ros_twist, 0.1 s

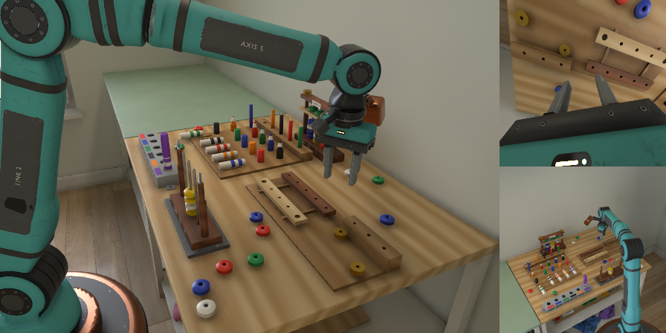R 679 -365 883, 0 0 -100, -35 93 0, 46. Base. Camera 134 -838 1258, 49 74 -45, 83 -56 -1

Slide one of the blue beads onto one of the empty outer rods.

twist: {linear: {x: 0.178, y: -0.129, z: -0.077}, angular: {x: 0.01, y: -0.02, z: 0.43}}
gripper: {position: 0.046}
cmd_vel: {linear: {x: 0.000, y: 0.000}, angular: {z: 0.00}}
